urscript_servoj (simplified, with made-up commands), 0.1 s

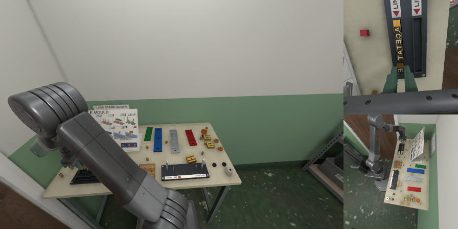R joints -65 46 79 0 55 -25, 351 465 64, 0 0 -100, -100 0 0, 12. Torso joints 418. Base. Camera -81 -4 678, 83 -6 -56, -7 -100 0
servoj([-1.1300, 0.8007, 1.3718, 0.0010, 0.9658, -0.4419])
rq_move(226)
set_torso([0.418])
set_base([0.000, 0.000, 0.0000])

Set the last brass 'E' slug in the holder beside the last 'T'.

servoj([-1.1303, 0.8246, 1.3808, 0.0010, 0.9338, -0.4416])
rq_move(255)
set_base([0.000, 0.000, 0.0001])
